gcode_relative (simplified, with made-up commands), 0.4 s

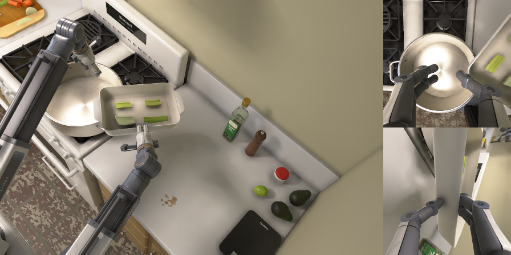R 679 120 224, 52 66 -54, 26 48 84, 9, tips 0 -15 146, 12 11 147, -12 11 148. L 694 426 294, 24 5 -97, -1 -100 -6, 34, tips 0 26 146, 12 -25 147, -12 -25 147. Camera 255 -333 1272, 46 27 -84, 68 -72 14

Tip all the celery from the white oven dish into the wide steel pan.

T1 G91 G1 X11.4 Y57.0 Z0.2 A0.1 B0.1 C16.0 S0.0
T2 G91 G1 X0.0 Y0.3 Z-0.1 A0.0 B0.0 C0.0 S34.3
